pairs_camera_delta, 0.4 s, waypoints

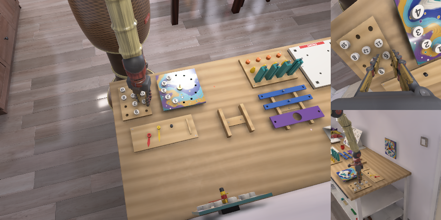R -106 -50 979, 3 45 89, 97 19 -13, 35. Base. Camera 884, -3 -45 -89

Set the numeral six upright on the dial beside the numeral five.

position x=+1 y=+4 z=+7 rotation rx=+0.1 ry=+0.0 rz=+0.0 grip=-19 | base forward=+0 left=+0 turn_left=+0.0
